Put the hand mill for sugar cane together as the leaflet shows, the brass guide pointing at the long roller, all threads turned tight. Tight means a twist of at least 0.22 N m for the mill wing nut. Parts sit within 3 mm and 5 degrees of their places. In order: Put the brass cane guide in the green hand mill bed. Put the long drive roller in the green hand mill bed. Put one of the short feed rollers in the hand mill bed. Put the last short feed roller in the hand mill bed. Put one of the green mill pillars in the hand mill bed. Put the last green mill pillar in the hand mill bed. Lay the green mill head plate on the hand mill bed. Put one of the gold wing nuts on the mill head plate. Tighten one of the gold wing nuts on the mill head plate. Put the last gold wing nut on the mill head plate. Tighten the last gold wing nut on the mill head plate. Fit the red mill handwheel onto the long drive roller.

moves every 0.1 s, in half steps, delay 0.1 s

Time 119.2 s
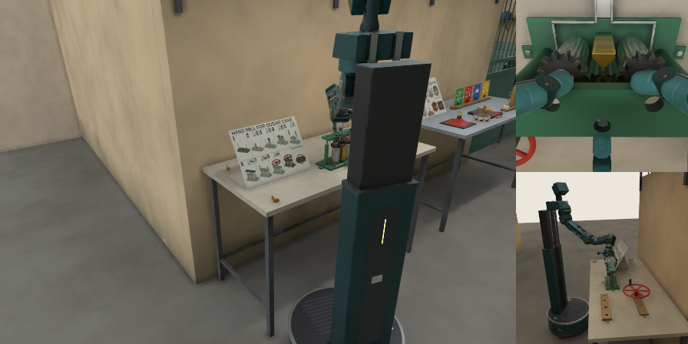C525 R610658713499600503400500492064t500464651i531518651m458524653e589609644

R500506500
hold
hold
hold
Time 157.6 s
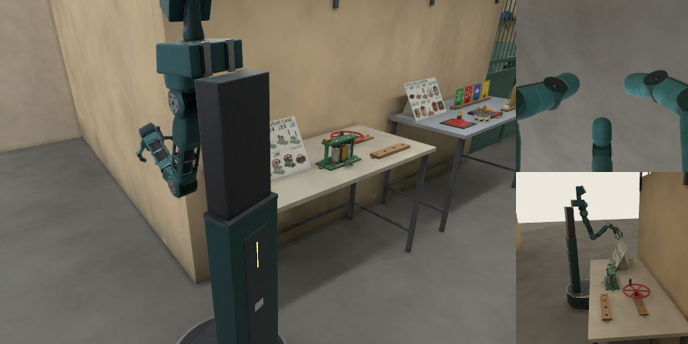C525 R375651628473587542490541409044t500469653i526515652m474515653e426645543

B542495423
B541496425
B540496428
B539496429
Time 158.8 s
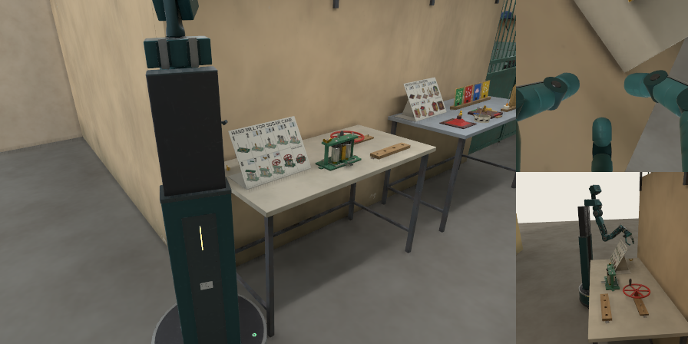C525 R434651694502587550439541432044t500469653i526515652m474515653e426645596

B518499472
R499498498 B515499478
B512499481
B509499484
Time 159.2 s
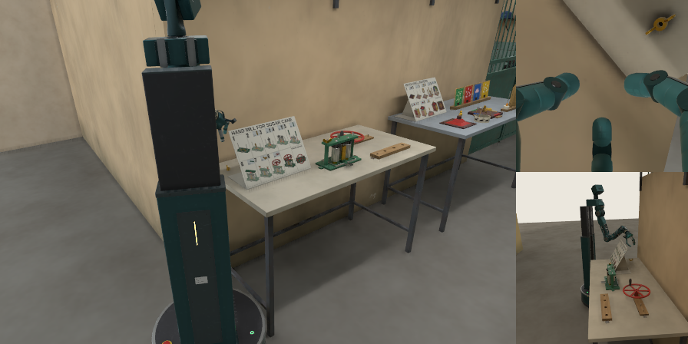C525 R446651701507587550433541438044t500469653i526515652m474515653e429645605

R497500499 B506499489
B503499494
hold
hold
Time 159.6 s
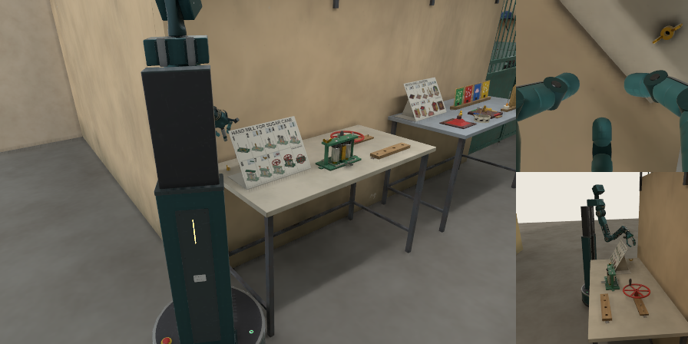C525 R449651703508587549431541440044t500469653i526515652m474515653e430645608

hold
hold
hold
hold
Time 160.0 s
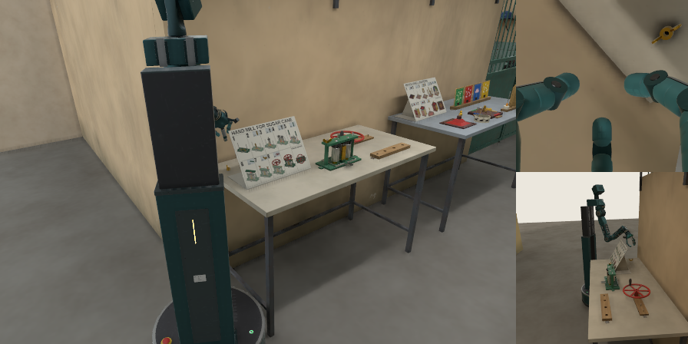C525 R449651702508587549431541440044t500469653i526515652m474515653e430645608

hold
hold
R507522526489506506500 B500500500
R514550551479514512500
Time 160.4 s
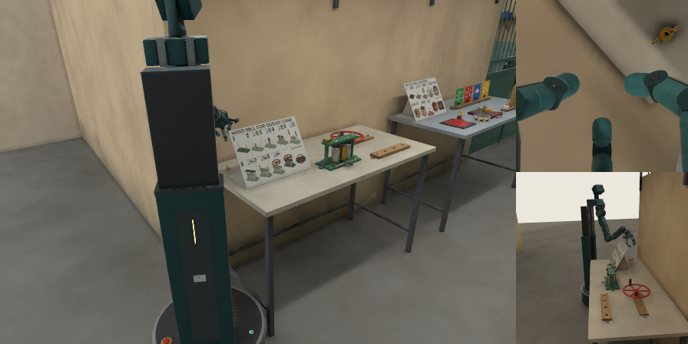C525 R449652703508587549431540440044t500469653i526515652m474515653e430645608

R518578554469522515500
R518598538463526516500
R511600496460528515500
R501592456461528512500
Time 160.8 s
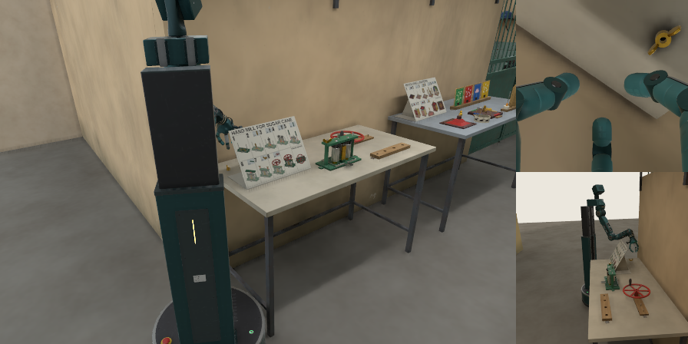C525 R453670712504597525418517446044t500469653i526515652m474515653e432638623

R495574437466526509500
R494554439472520506500
R496530463483510502500
hold
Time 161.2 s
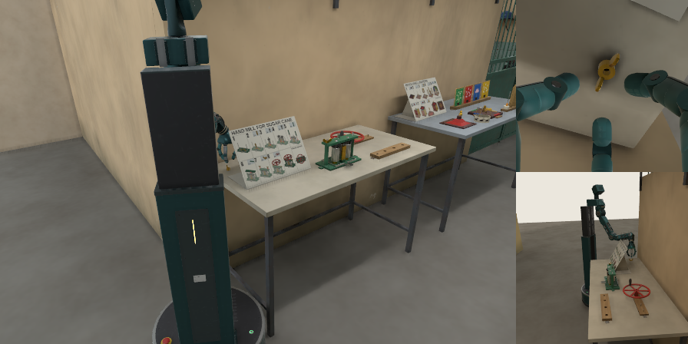C525 R452685699500600501409500458044t500469653i526515652m474515653e432636626

R500500500
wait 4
R501500502
hold
hold
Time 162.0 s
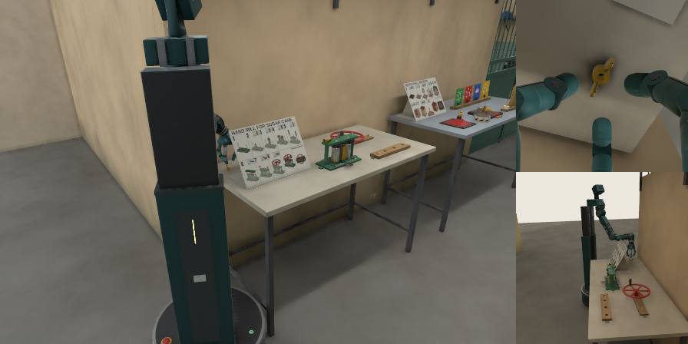C525 R452685698500600500409500458044t500469653i526515652m474515653e432636626

hold
R500522500
R501542502
R500548500
R500540500
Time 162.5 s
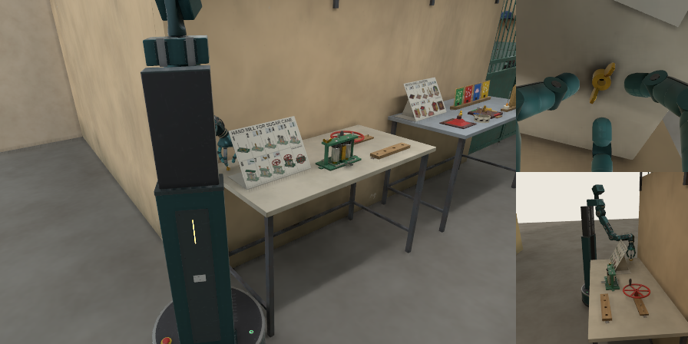C525 R452690699500600500409500458044t500469653i526515652m474515653e432636625

R500532500
R500526500
R500516500
hold
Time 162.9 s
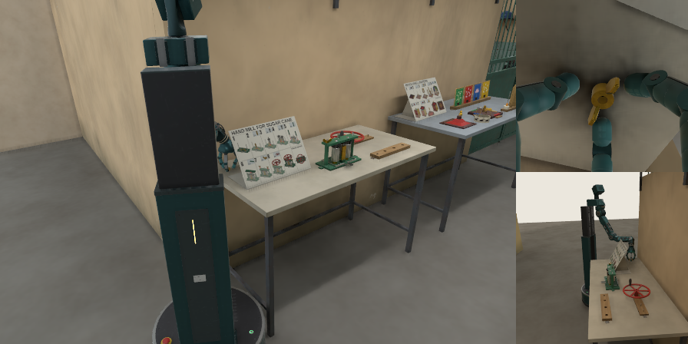C525 R452697699500600500409500458044t500469653i526515652m474515653e432636626

Rm499501500
hold
Rt500503500i498499500m502499500
Rt500509500i493496500m507496500
Rt500513500i490494500m510494500
Rt500513500i490494500m510494500
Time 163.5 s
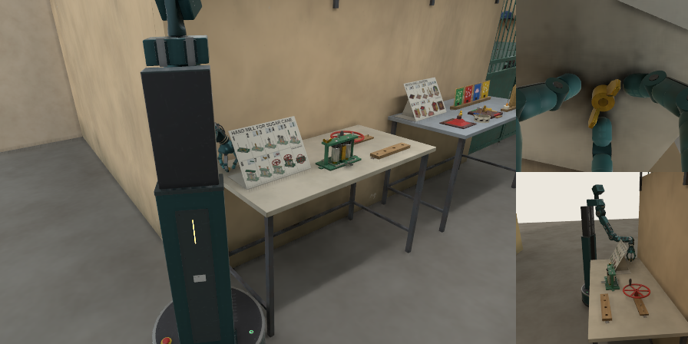C525 R452698699500600500409501458039t500472653i524514652m476514652e432636626

Rt500506500i491495500
Rt500505500i496498500m504497500
Rt500503499i499499499m501499499
Rt500510496i491495495m509494495
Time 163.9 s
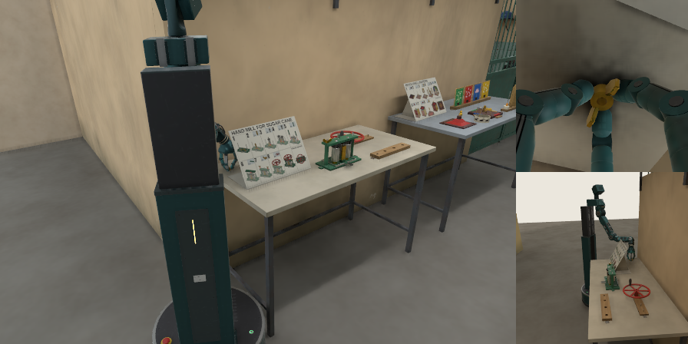C525 R453697699501600501409501458019t500483653i515509653m485509653e432636626

Rt500517491i482490489m518490489
Rt500521489i477487485m522487486
R496502497t500520489m519488487
R496494497m518489488
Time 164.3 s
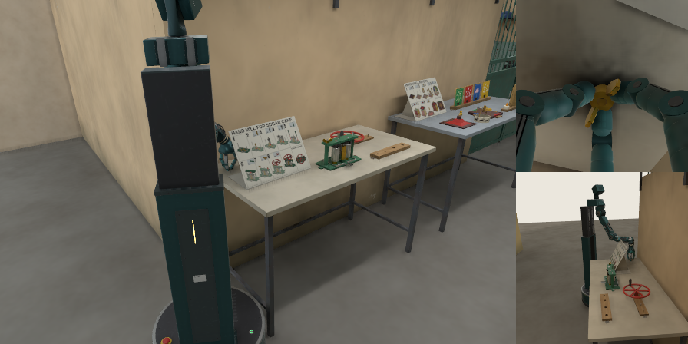C525 R453698699501600500409501458013t500484652i514508651m488507651e432636625

R499486498
R500478500t500515492i485490491m511493493
R500476500t500514493i485490492m511493494
R500484500i485490491m511493494
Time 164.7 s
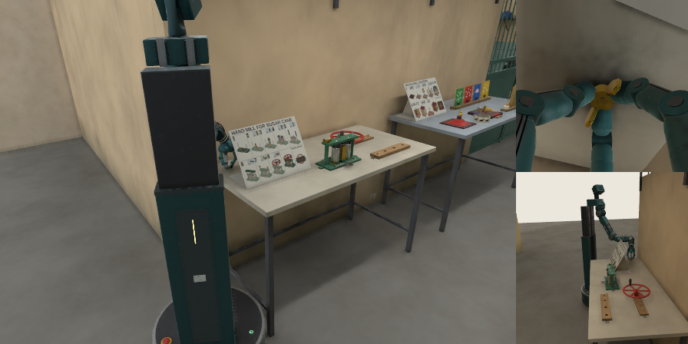C525 R452695699500600500409500458013t500485652i514508651m488507651e432637625

Ri485490491
Ri485490491
Ri486489491m511493493
R496500497i486489491m511493494
R479496478500494500500i486489491m511493494
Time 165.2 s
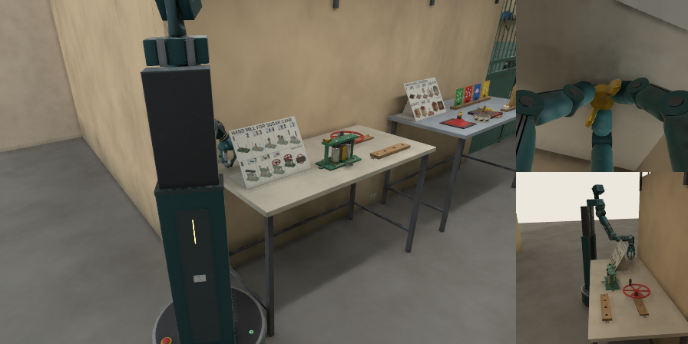C525 R452693699500600500409500458014t500484652i514508652m488507651e432637625

R455494456500488500500i486489491m511493494
R437494439500482500500i486489491m511492493
R429492432500480500500t500517491i484487489m513491492
R427492428498480501500t500518490i482486487m515490490
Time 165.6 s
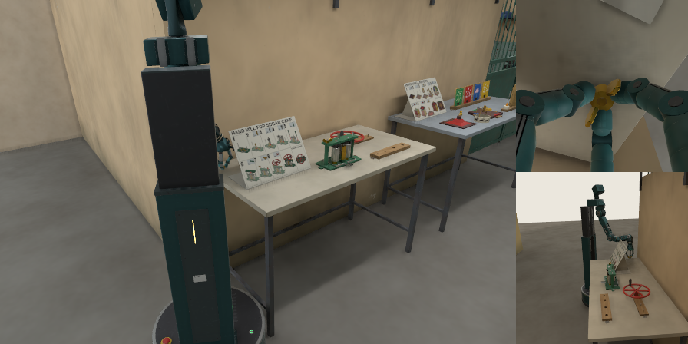C525 R444692690500600500413501451014t500484652i514508652m488507651e429642616

R428494430498480501500t500520488i480485485m517489488
R428494430498478501500i480485486m517489489
R429494429498480501500i480485486m517489489
R435494435498482501500t500519489i480484485m517489489
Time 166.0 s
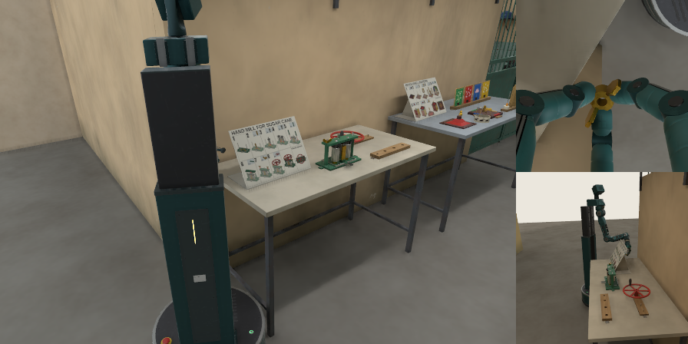C525 R428690675501600500421501438013t500485652i514508651m488507651e426647600

R446494447499486503500i480484485m517489489
R468496470499492503500i480484485m516489489
Ri480484485m516489489
Rt501517491i483485488m513490492
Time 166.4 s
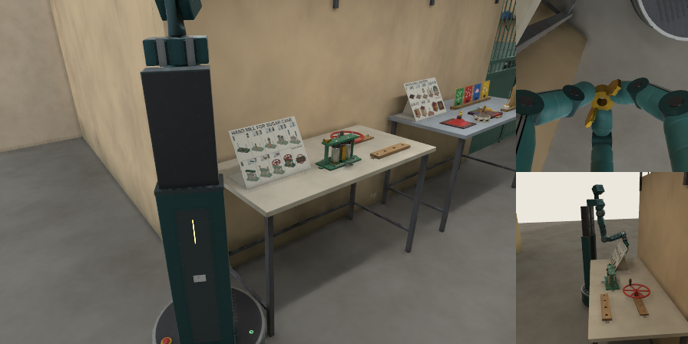C525 R417689664500600501428500430013t500485652i514508651m488507650e426648591

Rt501514493i487487491m509493495
R500500500t501515493i487487491m509493495
Ri487487491m510492494
R499500498t501515492i487487491m510492494
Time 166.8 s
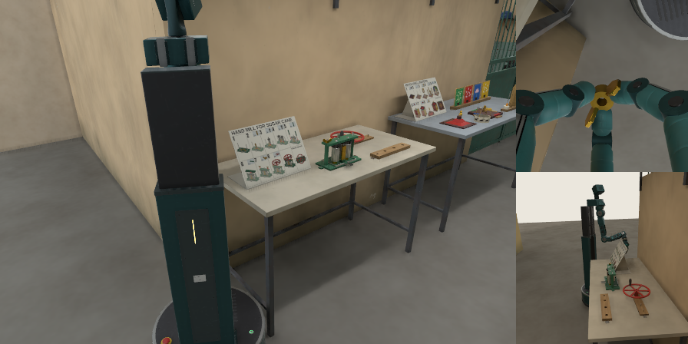C525 R417689664500600500428500430014t500484652i514508651m488507651e426648591

Ri487487491m509492494
Rt501516492i487487491m509492494
Rt501516492i487487491m509492494
Rt501516492i487487491m509492495
Rt501516492i487487491m509492495
